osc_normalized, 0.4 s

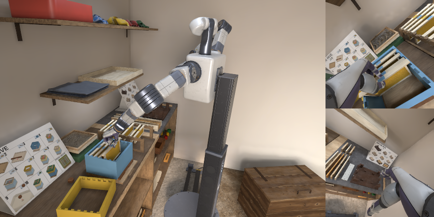R 411 -469 463, 0 0 -100, 100 0 0, 96, tips 15 -12 123, 21 106 124, 4 106 125, -13 107 122, -28 104 102. L 404 453 184, 0 -1 -100, -98 -21 0, 2, tips 16 -35 125, 15 -60 126, 7 -45 64, -10 -42 57, -22 -41 52. Base. Camera -354 1207 835, 46 -81 -36, -86 -51 5

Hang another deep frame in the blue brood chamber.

[0.000, 0.000, 0.000, 0.000, 0.000, 0.000, -1.00, 0.000, 0.000, 0.000, 0.000, 0.000, 0.000, 0.000, 0.000, 0.000, 0.000, 0.000, 0.000, 0.000, 0.000, 0.000, 0.001, -0.002, -0.076, 0.000, 0.000, 0.000, 1.00, -0.007, 0.002, 0.001, 0.006, 0.008, -0.003, 0.000, 0.000, 0.000, 0.000, 0.000, 0.000, 0.000, 0.000, 0.000, 0.000, 0.000, 0.000]
